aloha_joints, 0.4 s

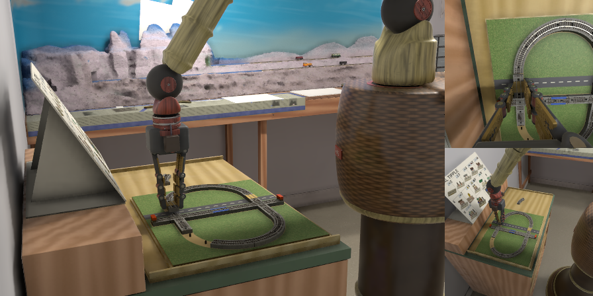R joints -16 43 34 69 0 34 -91, 660 183 57, 0 0 -100, -96 -30 0, 23. Torso joints 410. Base. Camera 595 1295 468, -5 -97 -25, -100 6 -3
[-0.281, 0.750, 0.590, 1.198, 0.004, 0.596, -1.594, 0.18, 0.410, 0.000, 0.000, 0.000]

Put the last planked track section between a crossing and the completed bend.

[-0.281, 0.752, 0.591, 1.198, 0.004, 0.593, -1.593, 0.12, 0.410, 0.000, 0.000, 0.000]
